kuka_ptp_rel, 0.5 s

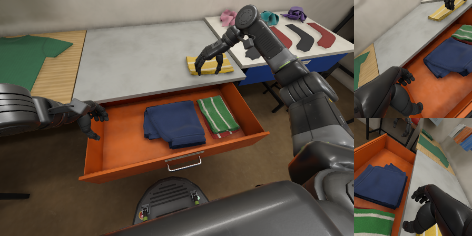R joints 77 46 -52 69 98 -89 -57, 567 -291 257, -3 -5 -100, 23 97 -5, 62, tips 15 8 124, 21 85 125, 4 85 125, -13 86 122, -28 88 109. L joints 119 62 -111 138 70 -64 73, 377 167 263, -17 -9 -98, -97 19 15, 61, tips 15 -9 124, 21 -85 125, 4 -85 125, -12 -85 121, -28 -87 109. Torso joints 212. Base. Head -14 52. Camera 125 -19 651, 50 -15 -85, -24 -97 3

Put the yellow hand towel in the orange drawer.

R: PTP_REL {A1 4.45, A2 -7.46, A3 -1.51, A4 -12.38, A5 -1.36, A6 -4.50, A7 -10.12}
R: GRIP(62.1)
L: PTP_REL {A1 0.05, A2 0.02, A3 0.02, A4 0.14, A5 -0.03, A6 -0.07, A7 0.11}
L: GRIP(60.5)
